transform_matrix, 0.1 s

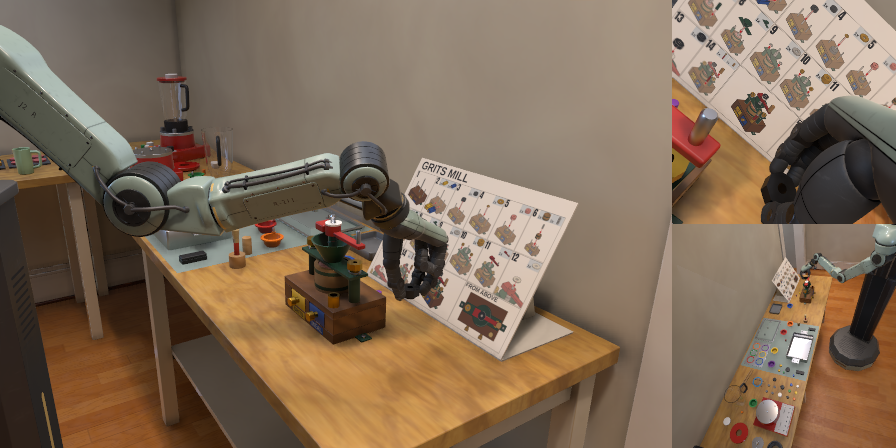R 21 -704 898, -1 -1 -100, 49 -87 0, 27, tips 20 33 148, 31 80 150, 8 79 150, -14 52 67. Base. Camera -849 -451 1327, 94 -13 -33, -14 -99 0
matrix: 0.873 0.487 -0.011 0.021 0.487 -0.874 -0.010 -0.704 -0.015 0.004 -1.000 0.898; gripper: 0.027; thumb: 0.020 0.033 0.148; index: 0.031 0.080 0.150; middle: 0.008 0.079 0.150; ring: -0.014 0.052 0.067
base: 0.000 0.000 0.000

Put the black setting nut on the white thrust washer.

matrix: 0.852 0.524 0.000 0.046 0.524 -0.852 -0.002 -0.697 -0.002 0.002 -1.000 0.941; gripper: 0.012; thumb: 0.020 0.045 0.146; index: 0.030 0.073 0.148; middle: 0.008 0.073 0.148; ring: -0.013 0.052 0.067
